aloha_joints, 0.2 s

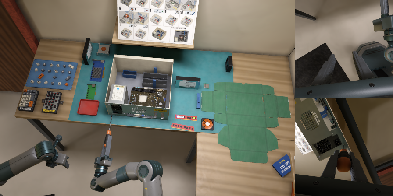R joints 100 -9 -124 103 -164 105 73, 693 120 870, 100 -2 -2, -1 56 -83, 29. L joints 112 57 -85 114 -69 106 -126, 500 318 962, 0 0 -100, -12 -99 0, 50. Torso joints 506. Base. Camera 206 -177 2401, 45 6 -89, 11 -99 -1
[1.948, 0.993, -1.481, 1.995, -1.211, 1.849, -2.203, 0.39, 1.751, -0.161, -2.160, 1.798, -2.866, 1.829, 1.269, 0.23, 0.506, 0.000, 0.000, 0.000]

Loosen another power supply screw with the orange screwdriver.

[1.949, 0.993, -1.481, 1.994, -1.211, 1.849, -2.203, 0.39, 1.757, -0.152, -2.160, 1.798, -2.868, 1.805, 1.719, 0.16, 0.505, 0.000, 0.000, 0.000]
